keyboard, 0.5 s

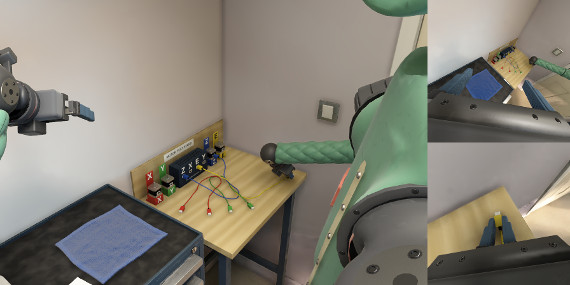R 334 871 1328, 51 77 39, 61 0 -79, 15. L -310 278 637, 8 57 82, 99 -11 -2, 110. Base. Camera 887, -1 47 88, 100 1 0

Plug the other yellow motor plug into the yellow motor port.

R> a3 r13 w2 k1 q2 j1 x15
